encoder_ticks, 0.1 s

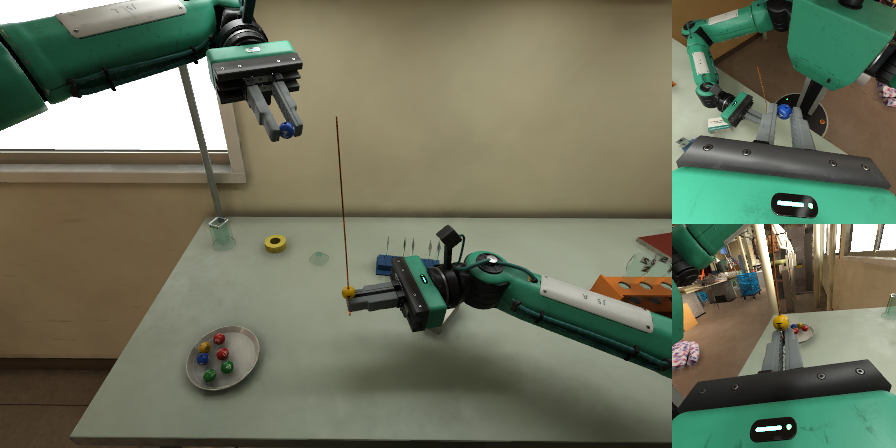R joints 62 50 -74 115 -25 39 -86, 472 -25 129, -18 98 -4, 98 18 4, 4. L joints 117 25 -101 69 -8 108 -93, 532 68 375, -73 -44 -52, -49 87 -5, 19. Torso joints 511. Base. Head 1 35. Camera 144 0 499, 82 1 -57, 1 -100 0
2758,2620,1211,3354,1768,2490,1075,4,3383,2328,897,2831,1962,3272,988,19,511,0,0,2048,2054,2442

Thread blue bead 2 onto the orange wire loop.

2756,2620,1211,3353,1767,2490,1073,0,3383,2318,891,2812,2043,3253,1066,15,512,0,0,2048,2056,2443
